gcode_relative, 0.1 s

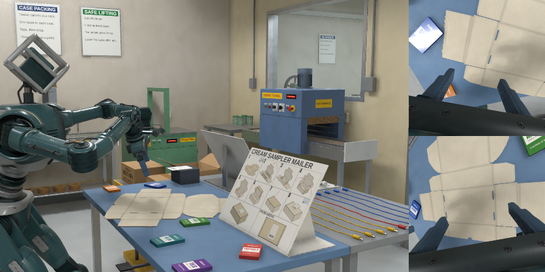R 484 -75 994, 28 30 -91, 4 -95 -30, 110. L 459 208 967, -1 0 -100, -10 -100 0, 80. Base. Camera 573 -1798 1327, 8 99 -13, 100 -8 -1

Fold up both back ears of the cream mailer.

T1 G91 G1 X-9.3 Y-8.4 Z-5.1 A-2.4 B3.0 C-1.2 S110.0
